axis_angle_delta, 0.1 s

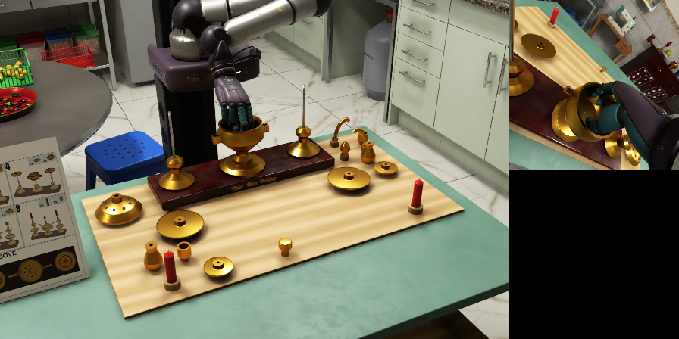R 401 1 139, 7 -7 -100, 100 5 7, 42, tips 15 30 123, 24 93 125, 6 81 127, -10 40 67, -22 40 59. Base. Camera 1672 -467 809, -80 32 -50, 39 92 -3

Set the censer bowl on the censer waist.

position: -0.1 0.0 -0.5; rotation: -0.09 0.97 0.24 0.2; gripper: 9.6; thumb: 0.2 -4.0 -0.3; index: 0.1 0.5 -0.1; middle: -0.3 4.0 -0.8; ring: 0.0 0.0 0.0; little: 0.0 -0.1 -0.1
base: 0.0 0.0 0.0
